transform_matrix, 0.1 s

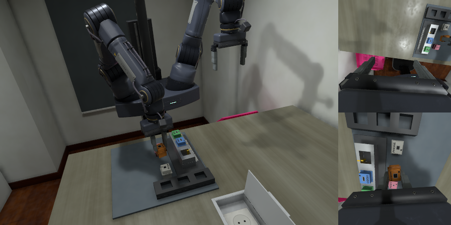R 489 -97 95, 0 0 -100, 15 -99 0, 31. L 420 237 340, 0 0 -100, 0 -100 0, 110. Base. Camera 1164 -209 586, -86 21 -46, 29 95 -11
right matrix: 0.989 0.146 0.005 0.489 0.146 -0.989 0.000 -0.097 0.005 0.000 -1.000 0.095; gripper: 0.031
left matrix: 1.000 -0.001 -0.001 0.420 -0.001 -1.000 -0.001 0.237 -0.001 0.001 -1.000 0.340; gripper: 0.110
base: 0.000 0.000 0.000

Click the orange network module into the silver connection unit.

right matrix: 0.903 0.429 0.003 0.491 0.429 -0.903 0.001 -0.095 0.003 0.000 -1.000 0.108; gripper: 0.000
left matrix: 1.000 -0.001 0.000 0.420 -0.001 -1.000 -0.001 0.237 0.000 0.001 -1.000 0.340
